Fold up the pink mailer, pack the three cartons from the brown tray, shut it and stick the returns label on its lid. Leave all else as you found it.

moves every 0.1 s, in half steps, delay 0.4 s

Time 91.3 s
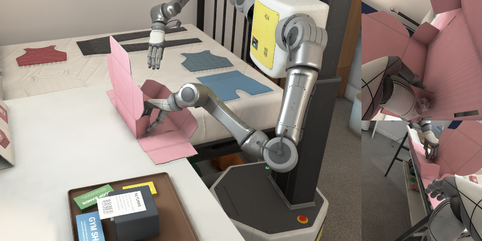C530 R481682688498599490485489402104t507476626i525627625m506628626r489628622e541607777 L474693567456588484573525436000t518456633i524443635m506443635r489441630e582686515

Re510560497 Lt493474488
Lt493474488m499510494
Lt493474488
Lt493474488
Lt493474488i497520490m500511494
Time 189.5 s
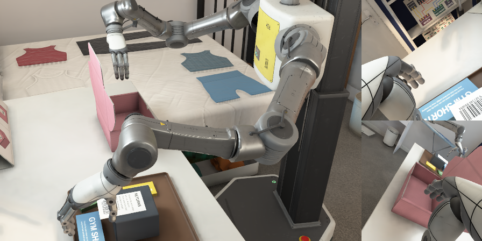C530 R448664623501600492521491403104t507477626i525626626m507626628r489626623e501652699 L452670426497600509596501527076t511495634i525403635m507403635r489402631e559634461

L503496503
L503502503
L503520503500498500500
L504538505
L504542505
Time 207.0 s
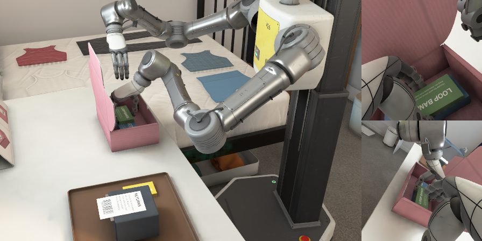C530 R448664623501600491521491403104t507477626i525626626m507626628r489626623e501652699 L452686578494599511594502534052t513484634i525416635m506416635r489416631e523659506

Lt499505500
Lt500503500
hold
L501498497
Lt500499500
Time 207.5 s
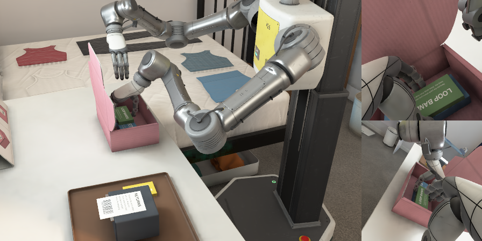C530 R448664623501600491521491403104t507477626i525626626m507626628r489626623e501652699 L452686578494599511594502534059t512487634i525412635m506412635r489412631e523659506

L501498497
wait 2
L502480499
L504458499
L505432496
L508416491t500502500i500498500m500498500r500498500e478458496
L517430480
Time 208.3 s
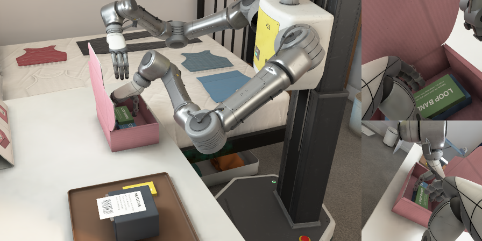C530 R448664623501600491521491403104t507477626i525626626m507626628r489626623e501652699 L452685577494599511594501534064t512489634i525409635m506409635r488409631e523658506

L527456464
L538472440t499504500i500496500m500496500r500496500
L547478422t500502500i500498500m500498500r500498500
L554482412t499504500i500496500m500496500r500496500e553494422
L555486407t500501500i500499500m500498500r500499500e562490418
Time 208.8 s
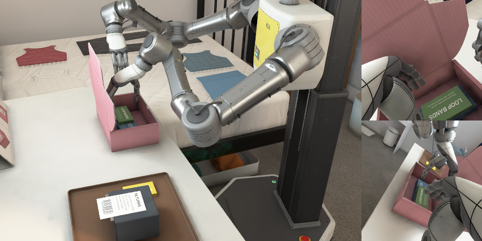C530 R448664623501600491521491403104t507477626i525626626m507626628r489626623e501652699 L454669574494599511594502534067t512491634i525407635m506407635r488407631e520651504

L554488405499502498500t499504500i500496500m500495500r500495500
L552490404t500502500i500498500m500498500r500498500
L551492402t499505500i500495500m500496500r500495500
L551494402499502498500t500502500i500498500m500499500r500499500
L547496403t499505500i500496500m500495500r500496500
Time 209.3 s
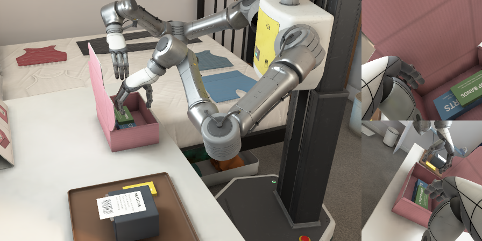C530 R448664623501600491521491403104t507477626i525626626m507626628r489626623e501652699 L467664553494599511594502534075t511495634i525403636m506403635r488403631e532650486

L539496404498502501500t499506500i500494500m500493500r500493500e600464437
L516498403496502499500t499509500m500490500r500491500
L492500402491502497500t499509499i500494500m500491500r500491499
L470504405488502495500i500495500
L460506406486502496500i500495499
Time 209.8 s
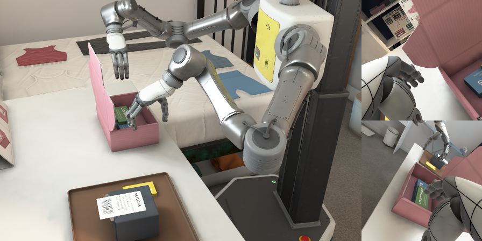C530 R448664623501600491521491403104t507477626i525626626m507626628r489626623e501652699 L480662527495599511595502532087t510501634i525398636m506398635r488397632e557646466

L467508408489502497500
L478514410491502499500
L497540423
L508566439
L510582465
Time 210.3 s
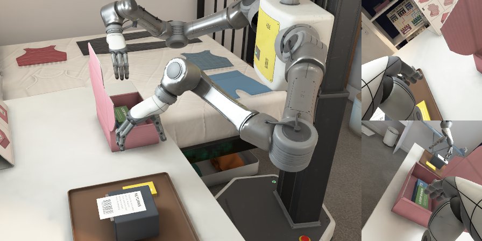C530 R448664623501600491521491403104t507477626i525626626m507626628r489626623e501652699 L475664500498600502595501530104t509511633i525389635m506387635r488387631e571636457

L505580490
L501552504
L501516504498500501500
L503498503
hold
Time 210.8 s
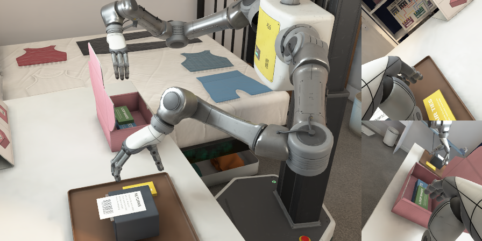C530 R448664623501600491521491403104t507477626i525626626m507626628r489626623e501652699 L474679484499600500596501529104t509511633i525390636m506387635r488387631e580638455

hold
hold
L499496503
L499496504
hold
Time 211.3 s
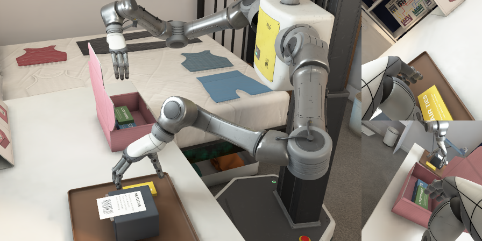C530 R448664623501600491521491403104t507477626i525626626m507626628r489626623e501652699 L474683484499600499596501529104t509511633i525390636m506387635r488387631e581642456

hold
hold
L503520501
L503542501
L501546502
L501536502
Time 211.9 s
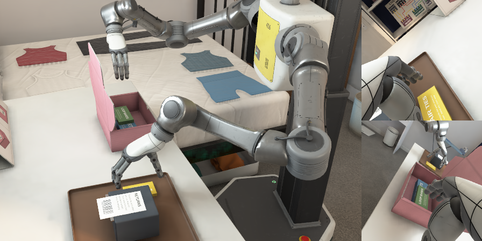C530 R448664623501600491521491403104t507477626i525626626m507626628r489626623e501652699 L474683485499600499596501529104t509511633i525390636m506387635r488387631e581642456

L503520501
hold
hold
Lt500498501i500499500m500502500r500504501
L501498502t501495501i500503500m500505500r500507501
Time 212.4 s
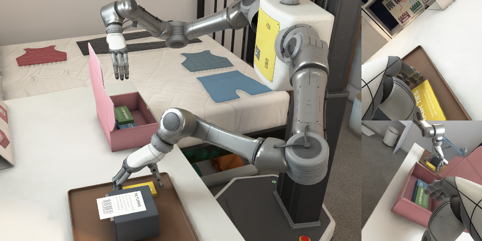C530 R448664623501600491521491403104t507477626i525626626m507626628r489626623e501652699 L474693485499600499596501529104t509511633i525390636m506387635r488387631e582647458

Lt501492501i500506500m500509500r500510500
Lt502490501i500509500m500510500r500510500
L503498501t501494500i500510500m500511500r500510500
Lt498513495i500510500m500511500r500506500
Lt499503500i499500500m501500500r500501500
Lt500492503i500499500m500497500r500501500
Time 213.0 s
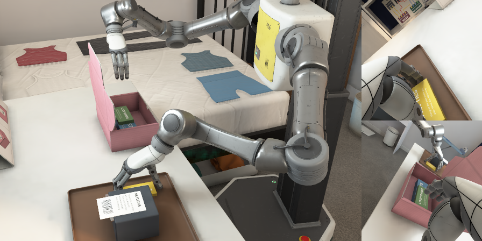C530 R448664623501600491521491403104t507477626i525626626m507626628r489626623e501652699 L474693485499600499596501529098t509507634i525394636m506392635r488394631e582648458

Lt500482505i500502501m500499500r500502500
Lt500485503i500506501
Lt499488502i500507501m500504500
Lt499489502r500503500
Lt499489501
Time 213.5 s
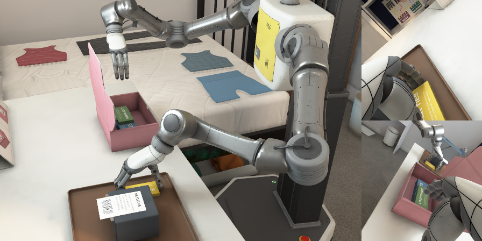C530 R448664623501600491521491403104t507477626i525626626m507626628r489626623e501652699 L474693485499600499596501529090t509507634i524401636m507400635r488402631e582648458

Lt499489502i499506500
Lt499489502r500503500
Lt499488502
Lt499488501
Lt499488501
L501494502t499488501
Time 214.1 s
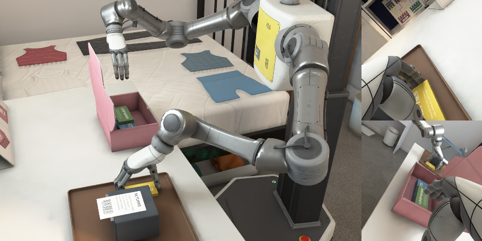C530 R448664623501600491521491403104t507477626i525626626m507626628r489626623e501652699 L474693485499600499596501529086t510503635i525402636m507401635r488403631e582648458

L501482502t499488501i500507500m500504499
L503466501t499488501
L503446501t499488501i500508500m500504500r500502500e490464488
L503428501t499487501e488456487
L501408502t499487501r500502500
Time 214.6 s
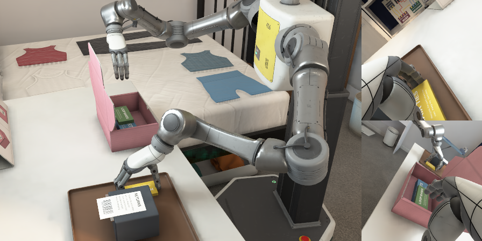C530 R448664623501600491521491403104t507477626i525626626m507626628r489626623e501652699 L474692485499600499596501529085t510503635i524401636m507401635r488404631e582648458

L501402502t499487502r500501500
L503434501t499488502
L503474501t499487502r500499500
Lt499487502
Lt499487501
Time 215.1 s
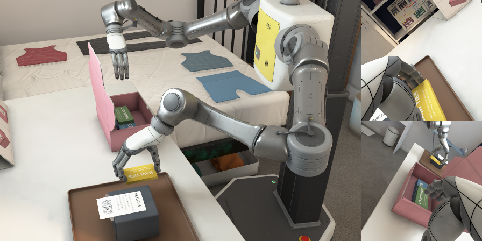C530 R448664623501600492521491403104t507477626i525626626m507626628r489626623e501652699 L474675485498600499596502529085t510503634i525402636m507401635r488406631e580639455

Lt499488501r500501500
Lt499488501
L510496524500498500500t499488501
L523492566t498488502r500500501
L529488598500498500500t498488502
L526486609500496500500t499487501i499508500m500505499r500502500
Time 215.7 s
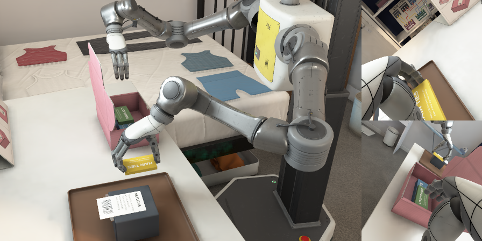C530 R448664623501600492521491403104t507477626i525626626m507626628r489626623e501652699 L474669485499600499596501529085t510503635i525402635m507401636r488406631e579634454

L516490610t499487501r500501500
L506492611500498500500t499487501
L495494611499498498500t499486501m500504500
L482496608499498498500t499486501
L470498604500498500500t499486501e398522568
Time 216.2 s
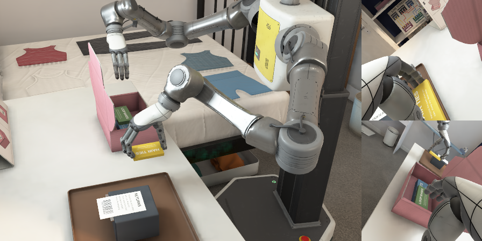C530 R448664623501600492521491403104t507477626i525626626m507626628r489626623e501652699 L479668502498600500595502531085t510503635i525402635m507401635r488406632e573638457

L463500602500498500500t498487501m500505500
L458500601t498487501e405498572
L454502600t498487502e410466562
L454512594t498487502e422462558
L456530585t498486502e438490563
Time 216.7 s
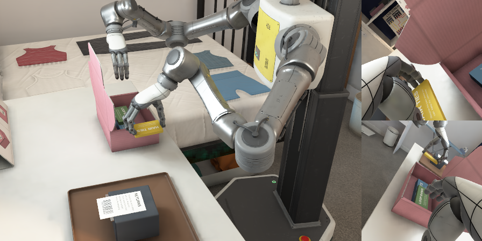C530 R448664623501600492521491403104t507477626i525626626m507626628r489626623e501652699 L475667530498600499594502534085t510503634i525402635m507401635r488407632e549647471

L464552566t498486501e464522558
L477572541503500501500t498486501e489536537
L491572518t498486501
L499552503t498487501r501501500
L501530497t499493501i500504501m500502500
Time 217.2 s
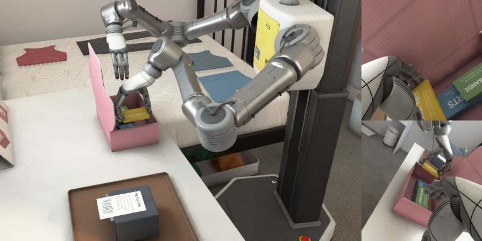C530 R448664623501600491521491403104t507477626i525626626m507626628r489626623e501652699 L463671556499600498594501534085t510503635i525402635m507402635r488407632e527643489

L504514499t500500501i500500501m500500501r499500500
Li500499500m500499500r499499500
L502502499500498500500t500501500r499498500
Li500499500m500499500r500498500
Lt500501500i500499500m500499500r500497500
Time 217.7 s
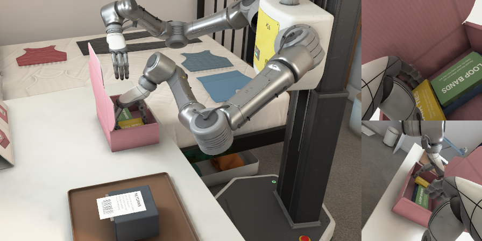C530 R448664623501600491521491403104t507477626i525626626m507626628r489626623e501652699 L459685562499600499594501534085t510503634i525402635m507401635r489407632e526650494

Lt499504499i500495500m500495500r500493500
Lt499505499i500493500m500492500r500489500
Li500493500r500486500
Li500496500
Lt500499500r500496500
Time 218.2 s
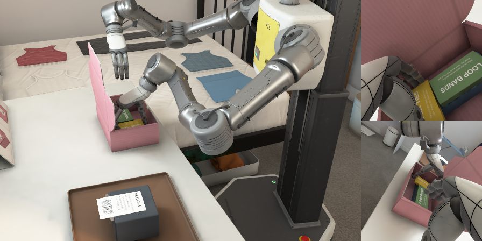C530 R448664623501600491521491403104t507477626i525626626m507626628r489626623e501652699 L459686562498600499594502535090t509505634i525399636m507399636r488405631e526651494

L503498497
hold
Lt500498501
hold
hold
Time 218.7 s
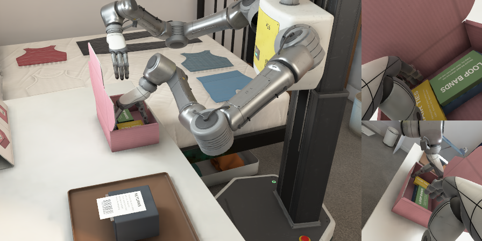C530 R448664623501600491521491403104t507477626i525626626m507626628r489626623e501652699 L459686562499600499594502535102t509510633i525391635m507391636r488390631e526651494

L502498499t500499500
R502490499e499490496 L502490499e500490500
R502476499e499476496 L502476499e500476500
R502460499e497462497 L502460499e500462500
R504448501e496454495 L504448499e498456501
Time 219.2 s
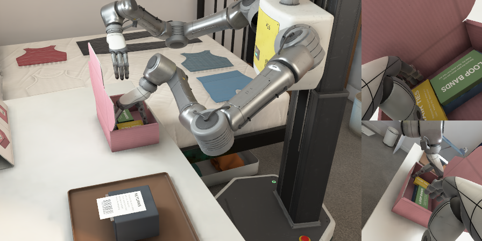C530 R448664623501600491521491403104t507477626i525626626m507626628r489626623e501652699 L459686562499600499594502535100t509507634i525391635m507391636r488390631e527651494

R504442499e494450495 L502442499e498452501
R502450499e496452495 L502450499e498454501
R502456499e497456497 L502456499e498458501
R502460499e499460496 L502460499e499462503
R502456499e498458494 L503458501e499460503
